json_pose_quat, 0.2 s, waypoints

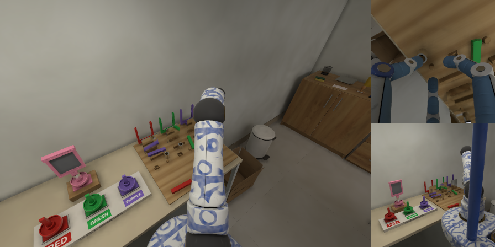R 465 -418 974, 0 1 -100, 87 49 0, 37, tips 0 -26 147, 23 13 146, -23 13 147. Base. Camera 9 101 1618, 62 -45 -65, -59 -81 0
{"arm": {"position": [0.465, -0.418, 0.974], "rotation": [0.004, -0.503, -0.864, -0.003], "gripper": 0.037, "thumb": [0.000, -0.026, 0.147], "index": [0.023, 0.013, 0.146], "middle": [-0.023, 0.013, 0.147]}, "base": [0.000, 0.000, 0.000]}

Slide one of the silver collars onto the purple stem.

{"arm": {"position": [0.466, -0.451, 0.944], "rotation": [-0.003, -0.504, -0.864, 0.001], "index": [0.023, 0.013, 0.147]}, "base": [0.000, 0.000, -0.001]}
